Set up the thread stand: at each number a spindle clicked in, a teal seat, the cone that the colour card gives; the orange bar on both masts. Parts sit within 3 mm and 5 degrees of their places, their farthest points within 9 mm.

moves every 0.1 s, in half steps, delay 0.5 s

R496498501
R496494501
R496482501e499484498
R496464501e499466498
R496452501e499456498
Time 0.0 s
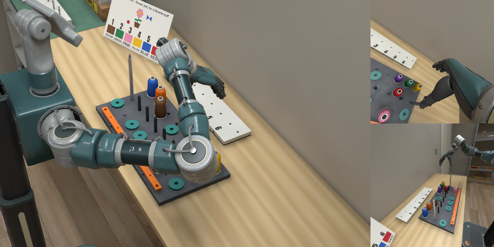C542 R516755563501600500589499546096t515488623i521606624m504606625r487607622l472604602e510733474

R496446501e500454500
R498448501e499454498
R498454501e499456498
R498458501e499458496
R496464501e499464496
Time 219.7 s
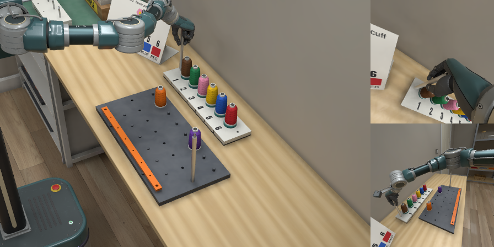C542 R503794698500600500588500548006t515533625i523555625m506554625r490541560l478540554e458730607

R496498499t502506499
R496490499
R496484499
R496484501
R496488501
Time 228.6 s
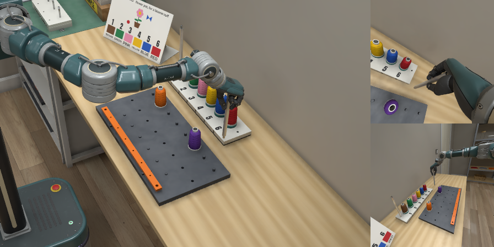C542 R542781586499600500591500541006t515536625i524557626m506559625r490542560l479540555e443725540

R514512525
R504510513499500498500
R497504505
hold
hold
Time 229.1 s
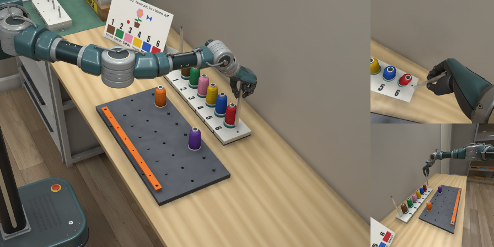C542 R553783602499600500591501541006t515536625i524557626m506559625r490542560l479540555e454727559

hold
Rt502507499l500500499
hold
hold
hold
hold
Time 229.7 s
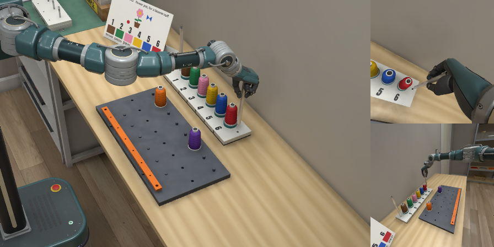C542 R555785604500600500591500541006t515536625i524557626m506559625r490542560l479540555e456728564

R494506502
R494516500
R493520498
R493518498
R494516500
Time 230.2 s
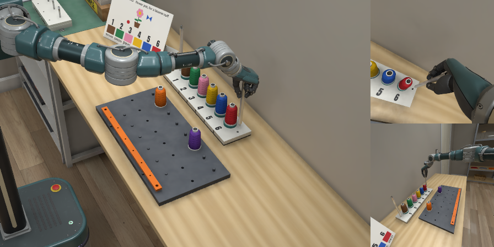C542 R555785604500600500591500541006t516537625i524557626m506559625r490542560l478540554e456728564

R498514499
R500510500
R500510500
R496510499
R493514498
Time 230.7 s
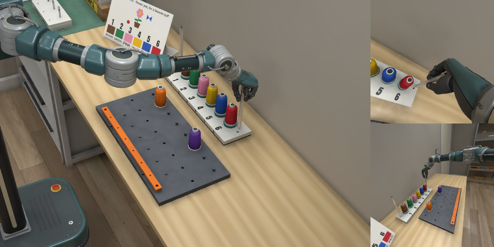C542 R554789604500600500591500541006t516537625i524557626m506559625r490542560l478540554e456730564

hold
hold
hold
hold
hold
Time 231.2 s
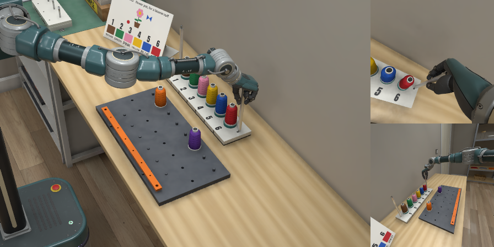C542 R555792604500600500591500541006t516537625i524557626m506558625r490542560l478540554e456732566

R494492500t500507497i500498499
R494478500
R494466502
R494460502
R494472502e499486502
hold
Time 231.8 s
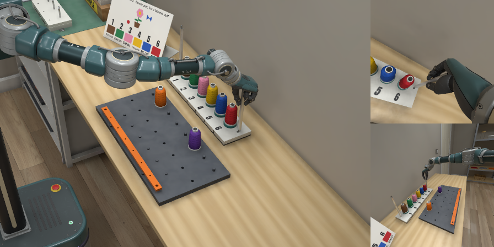C542 R555793603500600500591500541006t516536625i524556626m506558625r490542560l478540554e456732566

hold
hold
hold
hold
hold
